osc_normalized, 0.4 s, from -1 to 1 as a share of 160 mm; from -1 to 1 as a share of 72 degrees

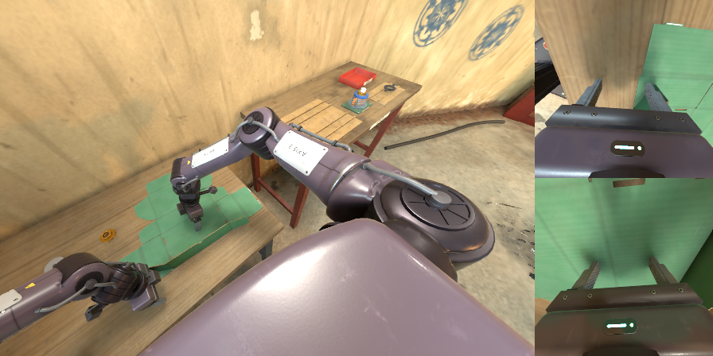R 541 9 17, 0 26 -97, -100 0 0, 89. L 382 200 23, 7 0 -100, 100 -1 7, 78. Base. Head -38 53. Camera 109 -45 703, 48 -37 -80, -61 -79 0

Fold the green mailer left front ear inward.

[0.000, 0.000, 0.000, 0.000, 0.000, 0.000, -0.64, 0.207, -0.280, 0.001, 0.000, 0.000, 0.000, -0.42, 0.000, 0.000, 0.000, 0.000, 0.000]
